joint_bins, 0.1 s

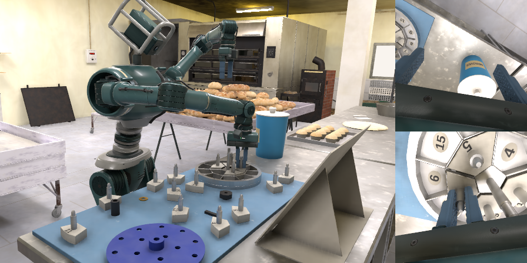R joints 93 20 -102 80 -85 79 135, 515 -70 63, 0 1 -100, -97 -25 0, 13. L joints 155 45 -121 104 135 -100 51, 356 217 375, 0 0 -100, 0 100 0, 110. Torso joints 477. Base. Camera 781 -1221 436, -35 91 -21, 93 37 3

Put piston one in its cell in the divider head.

128 127 128 126 129 130 127 59 128 128 128 128 128 128 128 255 128 128 128 128
